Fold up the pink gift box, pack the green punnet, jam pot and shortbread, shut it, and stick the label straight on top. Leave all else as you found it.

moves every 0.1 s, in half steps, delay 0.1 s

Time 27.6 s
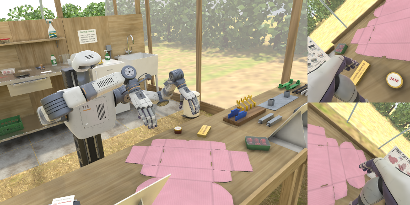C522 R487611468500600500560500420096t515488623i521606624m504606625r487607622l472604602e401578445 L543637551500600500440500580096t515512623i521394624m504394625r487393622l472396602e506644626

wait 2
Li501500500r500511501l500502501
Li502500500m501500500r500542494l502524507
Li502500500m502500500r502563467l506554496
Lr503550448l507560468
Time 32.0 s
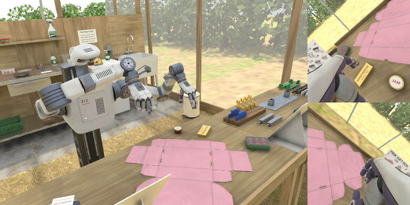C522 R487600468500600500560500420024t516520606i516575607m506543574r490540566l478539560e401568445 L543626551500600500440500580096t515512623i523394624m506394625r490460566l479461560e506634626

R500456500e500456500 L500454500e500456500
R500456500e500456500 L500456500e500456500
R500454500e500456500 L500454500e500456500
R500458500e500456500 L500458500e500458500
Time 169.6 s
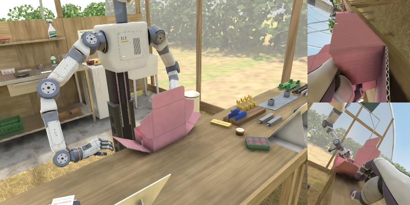C522 R434655482558566548562426528031t516524625i521570625m504570625r488570622l472573610e374576488 L528658541550551430578508562000t517463607i519449608m507455563r490457556l478458551e531597661

R555446543500498496500
R553430541496498500500
R555432543494498502500
R559440546494498502500
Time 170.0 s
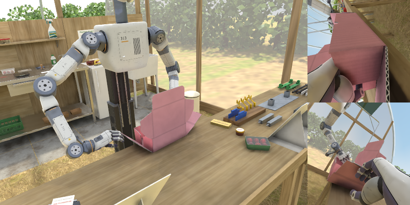C522 R446647491559565548559425528031t516524625i521570625m504570625r488570622l472573610e369571488 L528658541550551430578508562000t517463607i519449608m507455563r490457556l478458551e531597661

R561450548492496502500
R565462550490496504500m500500501
R567472550490494504500
R567482550488494506500
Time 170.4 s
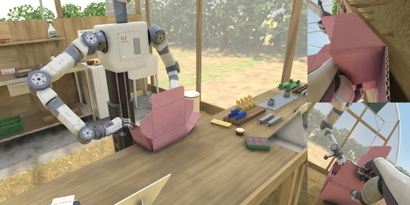C522 R458637501556569546561428534031t516524625i521570625m504569625r488570622l472573610e366565487 L528658541550551430578508562000t517463607i519449608m507455563r490457556l478458551e531597661

R563490548482492510500m500501500e523494481
R553504543479492519500e531490475
R545514535475494523500
R533522523475496527500i500500501
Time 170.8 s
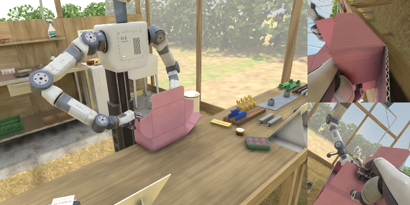C522 R471635511548578540564438545031t516524625i521570625m504570625r488570622l472573610e370564483 L528658541550551430578508562000t517463607i519449608m507455563r490457556l478458551e531597661

R522526517475498529500
R514530510477500531500
R510532508477500529500
R508536504475498529500
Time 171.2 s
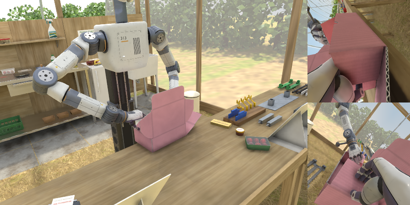C522 R475641514531591526573460555031t516524625i521570626m504570625r488570622l472573610e379560477 L528658541550551430578508562000t517463607i519449608m507455563r490457556l478458551e531597661

R504542502477494527500
R502550498481492523500
R502560500483494518500t499500500
R504566502485496518500m500498500
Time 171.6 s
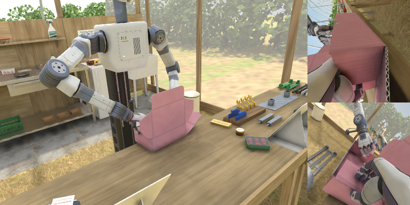C522 R475649514514598512576482562033t515523625i521570626m504572626r488570622l472573610e396551468 L528658541550551430578508562000t517463607i519449608m507455563r490457556l478458551e531597661

R504566502486498518500m500498500
R504562502488500516500
R502550502490500510500t500501499i500499499
R500528502
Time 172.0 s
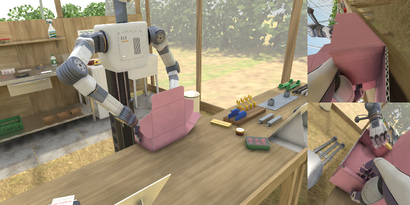C522 R476661514502600502576497565033t515523625i521571626m504570625r488570622l472573610e417550467 L528658541550551430578508562000t517463607i519449608m507455563r490457556l478458551e531597661

Rt500502499i500499499
Rt500501500i500501500
R500502500t501504500i500499500r500495500l500494500
Rt501508499i500496500m500498500
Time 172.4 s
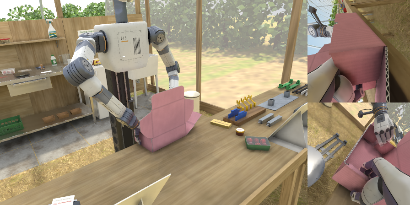C522 R476665514501600500576500565032t515523624i521571625m504570625r488570622l472573610e421550467 L528658541550551430578508562000t517463607i519449608m507455563r490457556l478458551e531597661

Rt501510498i500495499m500497499
R500502498494500496500t502519495i500491498m500495498r500497499
R500502494486500488500t503529490i499487496m500493497r500495499e502498500
R500500492479500481500t503530489i499486496m500492498r500495498
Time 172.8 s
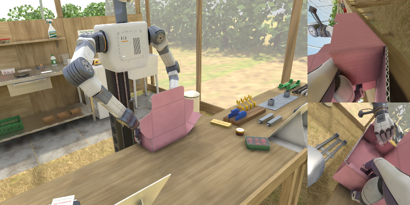C522 R475665514501600499576500565026t515526624i521568625m504568625r488566622l472567610e421550467 L528658541550551430578508562000t517463607i519449608m507455563r490457556l478458551e531597661

R500500492477502475500t503530489i499485496m500491498l500498500e464516501
R500498492477502473500i500485496r500495498e442528504
R500496490477502471500t504527489i500485495m501491497l500497500e422540510
R502496490481502471500t504527489i499486496m501491497l500496500e408548519
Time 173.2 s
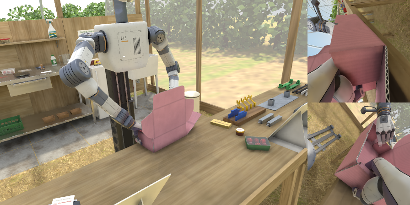C522 R475665512516597484576498565015t514533623i521563624m504563624r488563620l472566610e415553468 L529658541550551430578508562000t517463607i519449608m507455563r490457556l478458551e531597661

R504496492485502470500i499487496r501497499e399554529
R504496494491500478500i499489497m500493498r500499500l501497500e423542526
Ri499487496m500492498l501497500
R502500498498500496500t503521491i499486495m500491497r500499500l501497499
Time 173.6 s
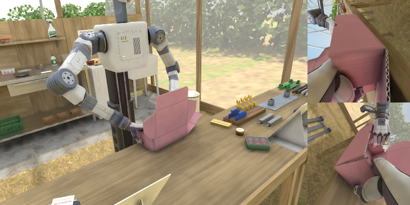C522 R476664510533591475576490564004t515540621i521559624m505559623r488561620l472562610e398562472 L528659541550551430578508562000t518463606i519449609m507455563r490457556l478458551e531597661

Ri500485494r500498500l500497499
Rt503523490i500485494m500491496r500499500
Rr500499500
hold
Lt502487492i503512491
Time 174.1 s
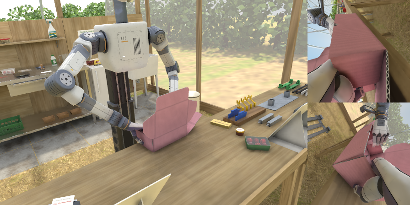C522 R476664510535590474576490565004t515539622i521558624m504558624r488560620l472560609e396562472 L528659541550551430578508562000t518463606i519449609m507455563r490457556l478458551e530597662

R502504500498500504500 Lt500497498i500503498
R502506500498500506500r500498500e522494493 L504496500500500500500t500502500i500499500
R502508500496500508500e524496495 L510470500506492504500t500504500i500496501
R502510500496502508500e520498495 L516446502514488510500t500507500i499491500m500500501r500500501l500500501
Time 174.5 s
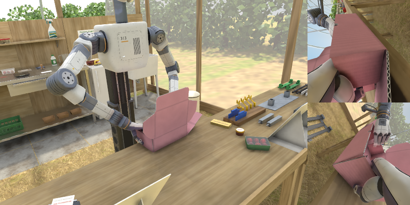C522 R476664510533591473576492565003t515539622i521558624m504558624r487560621l472560609e399561471 L529658541550553431578508562000t518464606i519448609m507455563r490457556l478458551e530597662

Rt502523490m500492497r501497499e516500498 L512442502522490515500t499518501i498479499m500501505r500502504
R500510498 L508452500527496521500t498515501i497480498m500502507r500501503l501502505
L504460498529500525500t499509500i498487499m500502508r500502506l500501503e500508486
L506466500529500525500m500500506r500500504l501503504e515508482
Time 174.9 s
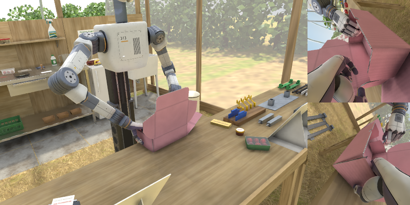C522 R476664510530591471576495565003t515539622i521557624m504558624r488559620l472559609e402560471 L530648542546568443573506568023t516480607i517427608m507456569r490458559l478460554e523598664

L506470510527502527500t500500499r500500504l501502503e536498485
L511474520525502529500r500500502l501501503
L513478526525504533500m500500501r500500502
L513478524525504533500
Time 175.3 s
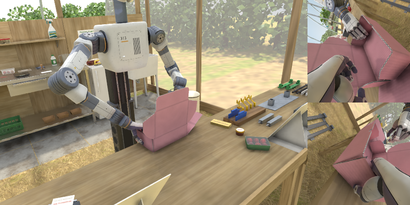C522 R476664510530591471576495565003t515539622i521557624m504558624r488559620l472559609e402560471 L531642546530585457573509568025t516481606i516425608m507456573r490459564l479462558e529597662

L513480524525504531500r500501501l500500501
L513480524523504531500r500501501
L513482524523504531500
L513480524525502531500e536484487
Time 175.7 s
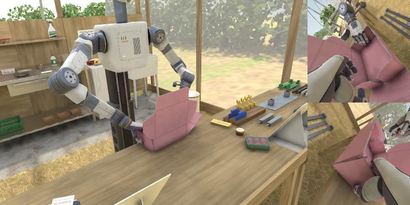C522 R476664510530591471576495565003t515539622i521557624m504558624r488559620l472559609e402560471 L532639552509595471572514568025t516481606i516425608m507456574r490460566l479462559e542592661

L513480522525502533500
L513482524525504533500
L513482524523504531500
L513482524523504531500
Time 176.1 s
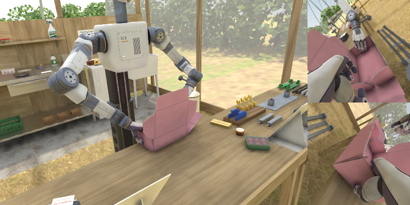C522 R476664510530591471576495565003t515539622i521557624m504558624r488559620l472559609e402560470 L534635557486598488570519569025t516481606i516425608m507456574r490460566l479462559e549588658

Rr500497499l499499500 L513482522525504531500
L513484522525504531500
L511484524525504531500
L511486522521502527500
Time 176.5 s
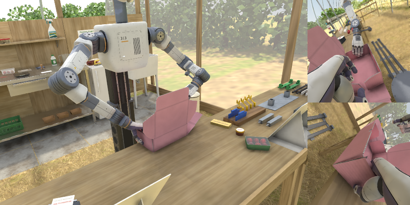C522 R476664510530591471576495565003t515539622i521557624m504558624r488558620l471559609e402560470 L535631563465594504567522570025t516481606i516425608m507456574r490460566l479462559e553587655

L506492512512502518500
hold
hold
Rt502522491r500496498l500498500
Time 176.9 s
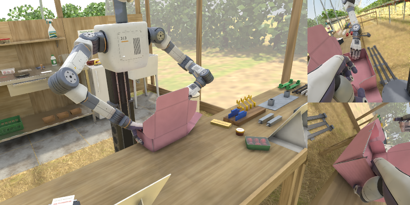C522 R476664510530591471576495565003t515539622i521557624m504558624r488558620l471559609e402560470 L536629566455589511566524571025t516481606i516425608m507456574r490460566l479462559e555586653

hold
hold
hold
L500500498
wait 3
Lt500500502i500499503m499500502
Lt502506510i500491511m499499515r500501508l500500502
Lt502516516i501479516m498482538r499498529l501502518
Lt499526514i504474511m498451546r496466552l498485542
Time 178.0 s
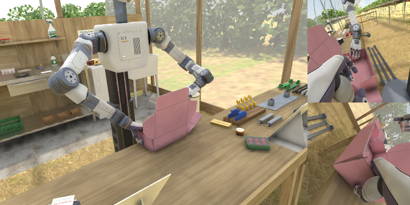C522 R476664510530591471576496565003t515539622i521557624m504557624r488558620l471558609e402560470 L535629566455589511566524571028t517482610i516422613m506457579r490461568l479462560e555586653

Lt498524506i505484504m499442532r496435545l494449544
Ri499487495l501498500 Lt498514501i504494501m500463512r499439523l491439524
Lt499505499i502498500m500482500r501471503l495457502
Lt499502500i500497500m500492500r501489498l499480494
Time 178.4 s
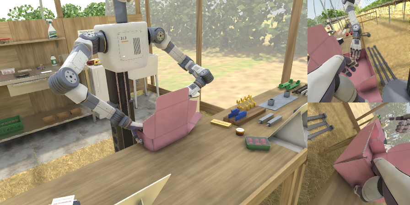C522 R476664510530591471576496565003t515539622i520557624m504557624r488558620l471558609e402560470 L535629566455589511566524571096t516510623i521397625m504402626r487405624l473418610e555586653

Ll501490495
Li500497499m500497500
hold
hold
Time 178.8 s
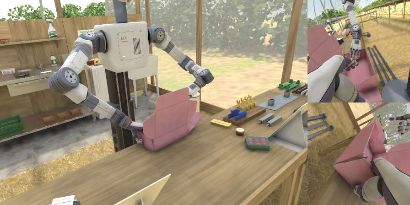C522 R476664510530591471576496565004t514539622i520557624m504558624r488558620l472558610e402560470 L535629566455589511566524571096t515512623i521394624m504394625r487394622l472396602e555586653

hold
L516506516492496500500t500484501i500512501m500512500r500511500l500509505
L535510531484494500500r500512500
L545512543480492503500t500486500i500513500m500512500r500511500l500509504
L545512541480492503500t500488500i500512500m500512500r500511500l500509503
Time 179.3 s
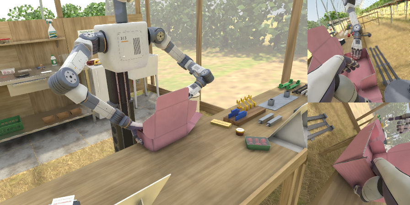C522 R476664510530591471576495565003t515539622i520557624m504558624r488558620l472558610e402560470 L538630569455589506564528572081t515499624i521404625m504403625r488403622l472402606e554584657

L545512539482492502500t500486500i500513500m500512500r500511500l500508502
L543512539482492502500t500486500i500513500m500512500r500511500l500516501
Rt502521491m501493497l501499499 L543512539480492503500t500489500i500512500m500512500r500512500l500514501
L543512539480492503500t500493500i500510500m500512500r500512500l500512500
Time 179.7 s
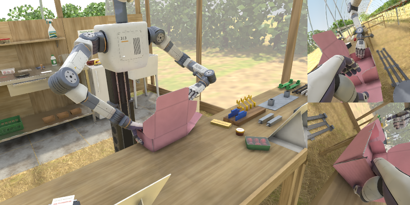C522 R476664510530591471576496565003t514539622i520557624m504557624r488558620l472558610e402560470 L547632577454588490559539570050t515484624i521420625m504417625r488416622l472415609e550582665

L545510539480492501500t500498500i500502500m500501500r500508500l500503500
L545510537482494500500t501487497i500507499m500503499r500505500l500503500
L543514535482494502500t500499500i500502500m500502500
L541518531482494502500t501490498i500507499m500506499
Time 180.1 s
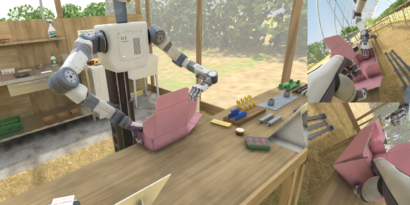C522 R476664510530591471576496565004t515539622i520557624m504558624r488558620l472558609e402560470 L556634584454585475555549567034t515475624i521428625m504425625r488428622l472426609e545582669

L535524527484494502500t499505501i500499500m500503500
L529532519486496504500
L520544505490498506500i500497501
L512558494494500506500
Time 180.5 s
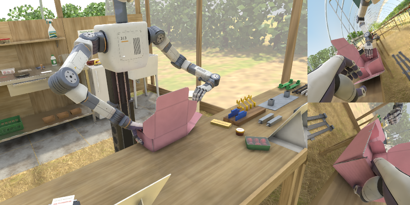C522 R476664510530591471576496565004t515539622i520557624m504558624r488558620l472558609e402560470 L563638590453580463551559563028t515474624i521431625m504430625r488429622l472427609e543586667

L506566490496500506500
L506566490496500506500
L506566490496500506500
Rt501521492m500494498r501495498l500498499 L502562486496500506500
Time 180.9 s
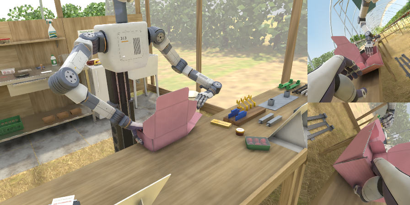C522 R476664510530591471576496565004t515539622i520557624m504558624r488558620l472558609e402560470 L565650589449576459548564560031t515476624i521430626m504430625r488429622l472428609e544593657

L473546467494500508500
L447522449494500508500e478522483
L437482448490502510500
L447446457488502510500
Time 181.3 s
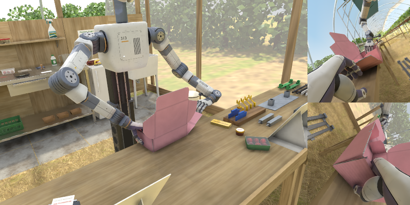C522 R476664510530591471576496565004t514539623i520557624m504557624r488558620l471558609e402560470 L560659583445571456544569557031t515476624i521430626m504430625r488429622l472428609e542598648

L451428457490502508500
L449428455
L447434453498502498500
L443440452500502496500
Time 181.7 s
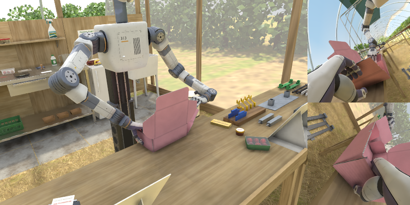C522 R476664510530591471576496565004t514539623i520557624m504557624r488558620l471558609e402560470 L549647574441566453541574553031t515476624i521430626m504430625r488429622l472428609e537599654

L439452448502504492500e486496516
L434466444502504490500m500499501e490500506
L432476444502506488500
L434484446504506486500
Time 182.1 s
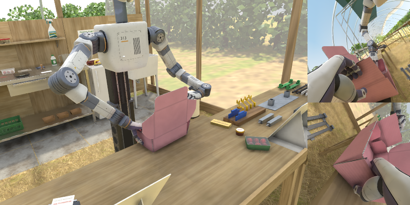C522 R476664510530591471576496565004t514539623i520557624m504557624r488557620l471557608e402560470 L537637563444570455547571552031t515476624i521430626m504430625r488429622l472428609e533598657

L441494448507508478500
L449508455513508472500
L463520467519504469500
L475526477523502469500
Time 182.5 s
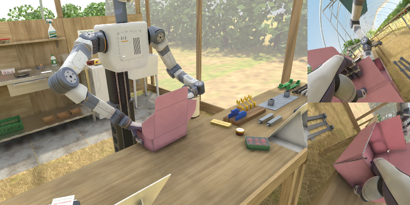C522 R476664510530591471576495565004t514539623i520557624m504557624r488557620l471557608e402560470 L525636554452580462559561553031t515476624i521431625m504430626r488429622l472428609e534599655

L484530484523500469500
L490532488523500469500
L494536494523502469500i500499500m500500499
L498540496521504469500
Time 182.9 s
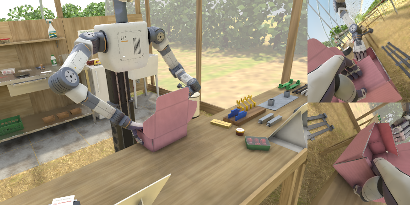C522 R476664510530591471576496565004t514539623i520557624m504557624r488557620l471558609e402560470 L521642551471593477570537560032t515476624i521430626m504430626r488429622l472428609e538599652

L500550496519506473500
L498558496515508478500
L498566494515506480500t501497500i500502500r500505500l500505500
L496568494515502482500t501493499i500504499m500501501
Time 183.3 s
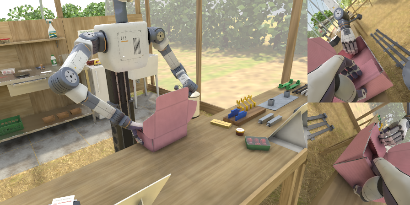C522 R476664510530591471576496565004t514539623i520557624m504557624r488557620l471558609e402560470 L521651551488599490578516561032t515477624i521429625m504430624r488429622l472428609e540600647

L498564496512500484500
Ri501487495r500495497l501499500 L498556496510500488500t500493499i500504499m500502500
L498536496i500502500
L498516496502500498500t500496499i500501500r500501499l501501500
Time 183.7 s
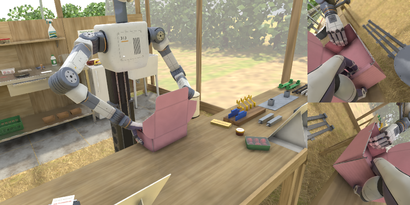C522 R476664510530591471576496565004t514538623i520557624m504557624r488557620l472558609e402560470 L521663550499600499579501561028t515474624i521432625m504431625r488433622l472432609e539603643

Lt500497500i500499501
Ri499489495r500496498 Lt500499500m500499500
Li500499500r500499500
L500500498t500499500
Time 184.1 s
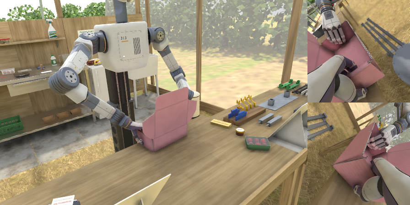C522 R476664510530591471576496565004t514539623i522557624m504557624r487558619l472558609e402560470 L521665550500600500579500561029t515475624i521431626m504431625r488434621l473433609e538603642

hold
Lr500499500
L502502498496500498500t500493499i500503500m500501500
L506502498488500490500t501482495i500509498m500504499r500501500
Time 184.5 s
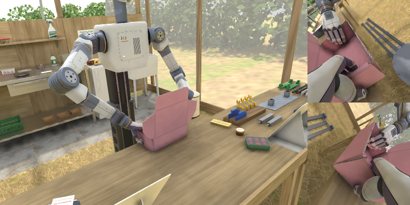C522 R476664510530591471576496565004t514539623i521557624m504557624r487558619l472558609e402560470 L521665550500600500579500561031t515476625i521430625m504430625r487432621l473433609e538603642

L510502500480500485500t502479494i500510498m500505499
L510500500474500483500t502479493i500511497m500506498r500502500l500501500
L510498498470500485500t501481494i499511497m500505499r500502500
L510498498468500485500t501481494i499512497m500506498r500502500l500502500
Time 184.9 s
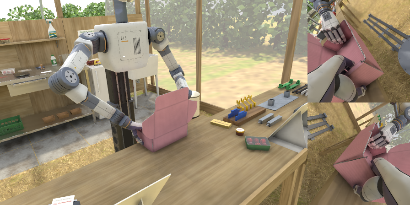C522 R476664510530591471576496565004t514539623i521557624m504557624r487557619l472558609e402560470 L523665550509599488579501561022t515470623i521433625m504433625r487433621l473434609e537602647

L512500498468498487500t502481494i499512497r500503499
L512498498468498491500t503480493i499513496m500507498r500503499l500502500e487488536
Rt502520491i499487495r501496498l500499500 L510498498474498495500t503480493i499514496m500507498r500503499
L506500498486498498500t503480493m500507498l500502500
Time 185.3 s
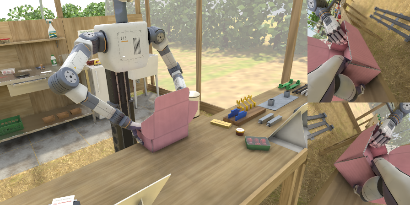C522 R476664509530591471576495564004t515539623i521558624m504557624r487557619l472557609e402560470 L525664549517593466579507561015t515466622i521436624m504435624r487435621l473436609e534599656

Lt503479492i500513496m500507498r501503499l500503500
Lt503478491i500513496m500507498r501503499l500503499
Lt503477490m500507498l500503499
L500498498t502475489i499511496m501506498r500501500l500503499
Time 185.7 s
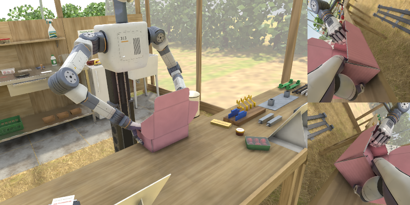C522 R476664509530591471576495564003t515539622i521558624m504557624r488557619l472557609e402560470 L526664549519591462579510561008t515463622i521441624m504440624r488437620l473437609e534598657

Lt503474489i499512496m501506498
Lt503474488m500506498r500501500
Lt503474488m500506498
R500512502502502498500t500516494i500491497m501495498r500498499l501499500 L498502498496504500500t502478491i500509497m500505498
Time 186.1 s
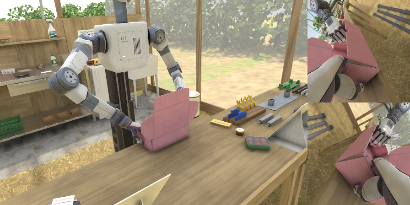C522 R476664509530591471576495564003t515539622i521558624m504557624r488557619l472557609e402560470 L526664549519591462579509561004t515462623i521444624m504442624r488438620l473438609e534598657

R500516502506510492500t500512496i500493498m501497499r500500499e459538523 L500510496496510500500t501483494i500506498m500503499r500500501
R500522502506516490500t500509497i500495499m500498500r500501500e443554536 L502520496498514502500t500486495i500504499m500502499
R498534500t501509497i500496499m500499500r500502501e459552533 L502528496498510502500t499488495i499503499
R498540498t503509498i500498499r500502501e483540524 L500536498t499489496i500502499m500501499l500499500
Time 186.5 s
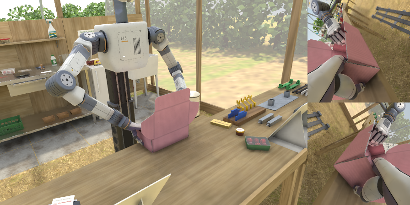C522 R477665510532590471580491560005t513537623i521557624m504557624r487558619l472558609e395565473 L526665548517590460581510557005t516463623i521444624m504442624r488439621l473440609e536598656

Rt504511497i499498499m500499499r500503502l501499500e492528516 Lt501489496i500502499m500500501
R498534496t504511497 Lt502489497m500499501
Rt505510497 L502532500i500501500
R498530494t505510497i500499500 Lt502490498l500499500
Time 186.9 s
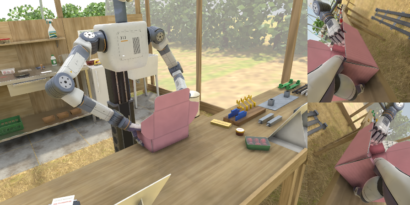C522 R477666510531591472581490558006t511535623i521556624m504557624r487561621l472558610e395567475 L526666548516590461582510557006t514464623i521444624m504442624r488439621l473439609e536598655

hold
Lt502490497
Rt505509497
R498528494 L502530500t502490497l500499500
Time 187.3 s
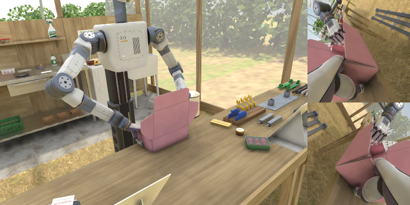C522 R477666510531591472581490558006t511535623i521555624m504557624r487561621l472558610e394567475 L526666548516590460582510557007t514465624i521445624m504442624r488439621l473438609e536598655

R498514494 L504516500
R498498494496500498500 L504498498
R509492470 L513494472
R522492437498498494500l500498499e488492500 L522494441i500503499m500501500l500499500
R530496415t502509498 L528496421
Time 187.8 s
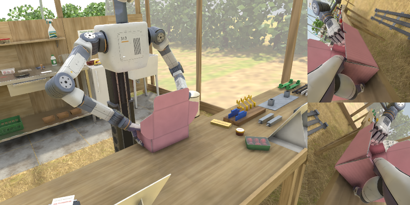C522 R477665508530591471581491558006t513536623i521557624m504557624r487561621l473558610e395566474 L527665547516591461582510556006t515464623i521443624m504441624r488439621l473437609e537599654

R532500409500496498500 L528500417498500500500
R534500409l500499500 L530502417
R534500409500496498500i500497499m500498500 L530502417498498502500
R532500413t501510497 L530502417
